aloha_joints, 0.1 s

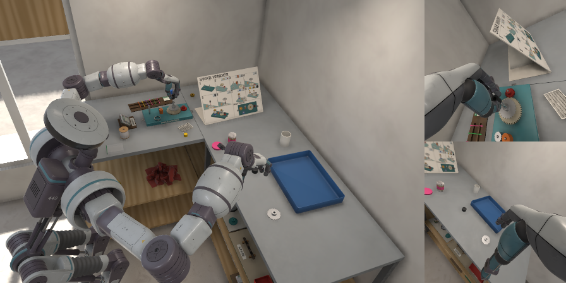R joints 36 109 19 108 99 -67 26, 661 -496 315, 0 0 -100, 100 0 0, 119, tips 21 -14 152, 30 130 154, 6 130 155. L joints 128 61 -81 92 67 -70 40, 877 418 146, 2 -1 -100, -99 -13 -2, 10, tips 21 -41 153, 34 -72 155, 9 -72 154. Torso joints 269. Base. Camera -129 -1147 1387, 49 57 -66, 78 -63 4
[2.231, 1.070, -1.411, 1.599, 1.175, -1.217, 0.705, 0.09, 0.021, -0.041, 0.153, 0.034, -0.072, 0.155, 0.009, -0.072, 0.154, 0.626, 1.898, 0.339, 1.887, 1.722, -1.167, 0.446, 1.00, 0.021, -0.014, 0.152, 0.030, 0.130, 0.154, 0.006, 0.130, 0.155, 0.269, 0.000, 0.000, 0.000]

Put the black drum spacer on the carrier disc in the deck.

[2.242, 1.073, -1.437, 1.602, 1.179, -1.201, 0.712, 0.00, 0.024, -0.052, 0.150, 0.033, -0.065, 0.152, 0.009, -0.069, 0.153, 0.626, 1.897, 0.338, 1.888, 1.721, -1.167, 0.445, 1.00, 0.021, -0.014, 0.152, 0.030, 0.130, 0.154, 0.006, 0.130, 0.155, 0.269, 0.000, 0.000, 0.000]
